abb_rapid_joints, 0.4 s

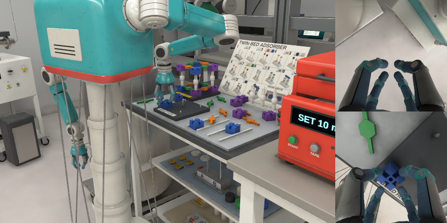R joints 69 34 -95 119 -117 74 28, 285 -96 926, 0 1 -100, -24 -97 -1, 43, tips 0 -29 122, 28 0 122, 0 27 122, -28 0 122. L joints 6 30 -89 50 -163 21 -15, 82 341 532, 0 0 -100, 0 -100 0, 20, tips 0 17 123, 17 0 123, 0 -17 123, -17 0 123. Torso joints 590. Base. Camera -755 -1005 1361, 71 62 -34, 64 -76 -4
T_ROB_R: MoveAbsJ [69.1,33.6,-94.7,119.4,-117.3,73.6,28.4], vmax, fine, tool0;
T_ROB_R: g_MoveTo 42.9;
T_ROB_R: Set_thumb [0.0,-29.1,122.4];
T_ROB_R: Set_index [27.8,0.0,122.3];
T_ROB_R: Set_middle [0.0,27.2,122.2];
T_ROB_R: Set_ring [-28.3,0.0,122.4];
T_ROB_L: MoveAbsJ [5.8,30.0,-89.0,50.1,-162.9,20.9,-15.1], vmax, fine, tool0;
T_ROB_L: g_MoveTo 19.9;
T_ROB_L: Set_thumb [0.0,16.8,123.1];
T_ROB_L: Set_index [16.8,0.0,123.2];
T_ROB_L: Set_middle [0.0,-16.5,123.2];
T_ROB_L: Set_ring [-16.8,0.0,123.2];
Set_torso [590.2];
Set_base [0.0,0.0,0.0];

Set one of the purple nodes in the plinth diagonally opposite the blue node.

T_ROB_R: MoveAbsJ [74.3,40.1,-91.6,122.0,-109.6,73.6,15.8], vmax, fine, tool0;
T_ROB_R: g_MoveTo 46.4;
T_ROB_R: Set_thumb [0.0,-30.1,123.4];
T_ROB_R: Set_index [29.4,0.0,122.5];
T_ROB_R: Set_middle [0.0,30.2,123.2];
T_ROB_R: Set_ring [-30.7,0.0,123.4];
T_ROB_L: Set_thumb [0.0,16.9,123.1];
T_ROB_L: Set_index [17.1,0.0,123.3];
T_ROB_L: Set_middle [0.0,-16.4,123.5];
T_ROB_L: Set_ring [-17.1,0.0,123.3];
Set_base [-0.1,0.0,0.0];
